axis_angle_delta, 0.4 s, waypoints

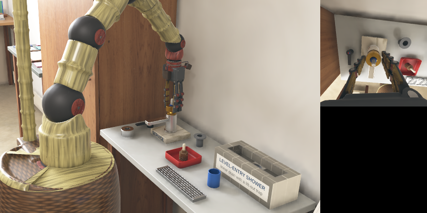R 615 269 146, 0 0 -100, 14 -99 0, 55. Base. Camera -379 -1190 810, 50 79 -36, 85 -53 3

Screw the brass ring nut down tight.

position: -0.1 0.0 0.0; rotation: 0.00 0.02 1.00 3.5; gripper: 3.8
base: 0.0 0.0 0.0
